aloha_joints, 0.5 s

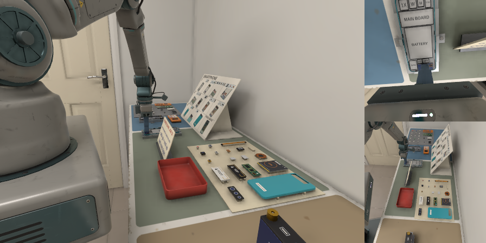R joints -46 58 8 86 -12 36 75, 419 455 35, 1 0 -100, -26 -97 0, 0. Torso joints 601. Base. Camera 148 -350 323, 48 83 -29, 87 -49 1
[-0.811, 1.020, 0.139, 1.501, -0.206, 0.630, 1.310, 0.00, 0.601, 0.000, 0.000, 0.000]

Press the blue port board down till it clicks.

[-0.816, 1.061, 0.133, 1.475, -0.207, 0.616, 1.309, 0.00, 0.600, 0.000, 0.000, 0.000]
